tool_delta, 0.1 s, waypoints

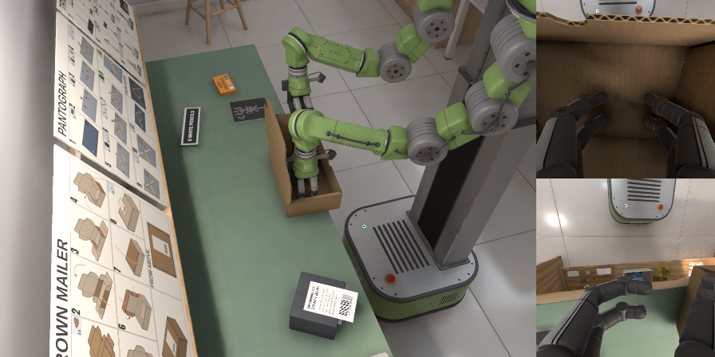R 86 1088 1213, 4 98 -19, 28 -20 -94, 67, tips 18 21 115, 18 104 128, -18 102 130, -18 17 120. L 85 1102 911, -1 100 0, 23 0 -97, 50, tips 18 33 147, 18 -33 146, -18 -32 146, -18 33 147. Base. Camera 1919, -1 76 65, 100 1 0

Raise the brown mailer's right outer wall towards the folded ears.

R487509492501501488501t500500500i500501499m500505495r500499501 L502500512500501499507t500500500i500493502m500499500r500499500 B500500500
